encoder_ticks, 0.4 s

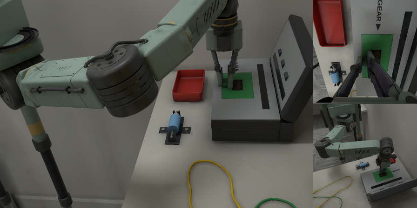R joints 35 103 -78 102 -75 99 -21, 690 149 87, 1 0 -100, 100 0 1, 11. Torso joints 522. Camera 710 -659 544, -21 82 -54, 98 17 -12
2444,3221,1159,3205,1196,3169,1812,11,522

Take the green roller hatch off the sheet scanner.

2451,3224,1161,3224,1183,3158,1822,0,522
